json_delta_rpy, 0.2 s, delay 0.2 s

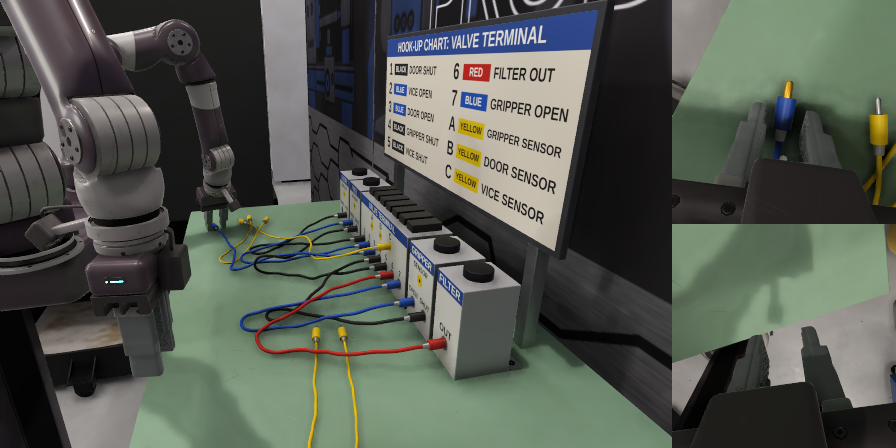R 250 -430 167, 0 0 -100, -18 -98 0, 30. L 293 358 22, -13 38 -92, 95 30 0, 30. Base. Camera 345 -841 448, 23 91 -35, 97 -25 -1

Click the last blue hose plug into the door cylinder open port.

{"right": {"position": {"x": -0.4, "y": -0.3, "z": 0.0}}, "left": {"position": {"x": -0.2, "y": -0.1, "z": -1.5}}}
